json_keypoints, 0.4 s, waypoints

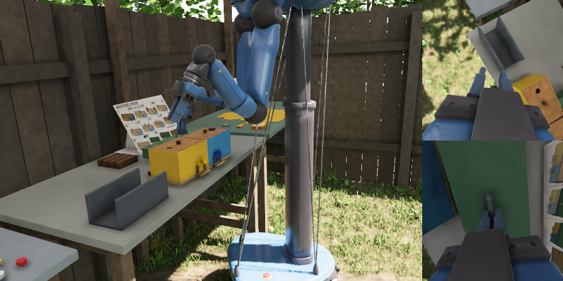R 438 -229 105, 14 21 -97, 83 -56 0, 11. L 452 433 305, 51 16 -85, 31 -95 0, 32. Base. Camera 424 1537 505, -8 -97 -25, -99 9 -6
{"right": {"points": [420.9, -254.4, 220.8, 425.2, -219.9, 104.8, 451.2, -237.4, 104.8]}, "left": {"points": [391.0, 413.6, 406.3, 459.7, 408.1, 304.7, 443.6, 458.0, 304.6]}, "base": [0.0, 0.0, 0.000]}

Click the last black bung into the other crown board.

{"right": {"points": [420.0, -253.8, 214.6, 429.1, -222.4, 98.7, 445.7, -233.5, 98.7]}, "left": {"points": [390.1, 413.6, 406.8, 458.9, 408.2, 305.2, 442.8, 458.1, 305.1]}, "base": [0.0, 0.1, 0.000]}
